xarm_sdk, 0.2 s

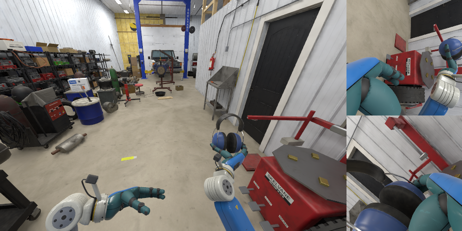R 567 -251 1178, 100 0 0, 0 -100 0, 96, tips 14 -22 117, 21 114 116, 4 113 120. L 341 57 1151, -23 -97 12, -72 25 64, 96, tips 15 12 123, 21 -106 124, 4 -106 125. Base. Head 0 27. Camera 143 0 1545, 89 0 -45, 0 -100 0
right.set_servo_cartesian([566.7, -251.5, 1178.0, 17.7, -89.9, 162.5])
right.set_gripper_position(850)
right.move_thumb(13.6, -22.5, 117.3)
right.move_index(21.0, 114.4, 116.3)
right.move_middle(3.8, 113.4, 120.5)
left.set_servo_cartesian([340.7, 57.3, 1150.6, 79.4, -49.2, -5.1])
left.set_gripper_position(850)
left.move_thumb(15.1, 12.0, 123.1)
left.move_index(21.2, -105.6, 124.2)
left.move_middle(4.1, -106.2, 125.3)
base.move(0.0, 0.0, 0.0)
head.move(0.1, 26.9)

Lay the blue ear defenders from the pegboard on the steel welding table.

right.set_servo_cartesian([567.0, -251.3, 1178.2, 49.1, -89.8, 131.1])
right.move_thumb(14.6, 2.5, 124.3)
right.move_index(20.0, 101.4, 119.7)
right.move_middle(4.8, 94.9, 123.5)
left.set_servo_cartesian([340.9, 57.6, 1150.4, 79.4, -49.2, -5.2])
base.move(41.8, 0.0, -0.2)
